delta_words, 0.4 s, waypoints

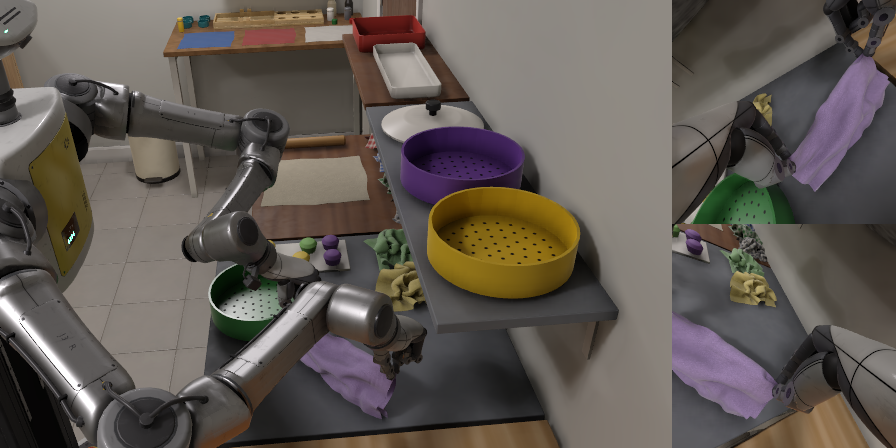R 78 817 814, 0 100 0, 65 0 76, 0, tips 17 43 133, 18 58 134, 7 48 67, -12 47 60. L -89 818 966, 0 100 0, -92 0 -39, 0, tips 17 -43 134, 18 -58 135, 7 -48 68, -11 -46 60. Base. Camera 919, -1 54 84, 100 3 0

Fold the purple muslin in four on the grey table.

R right 19 down 19 away 17 ccw 2 open 1t501511497i502489496m500500501r500500500 L right 12 down 19 away 6 ccw 3t501488495i502512495m500500500r500501501 B500500500
